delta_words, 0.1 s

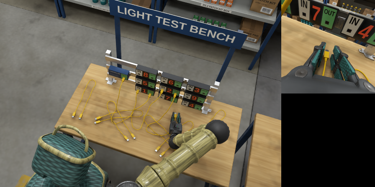R 299 1741 928, 12 28 95, 99 1 -12, 26. Base. Camera 2591, 3 84 54, 100 -3 0

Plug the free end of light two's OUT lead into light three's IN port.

R left 1 down 1 close 26 B500500500
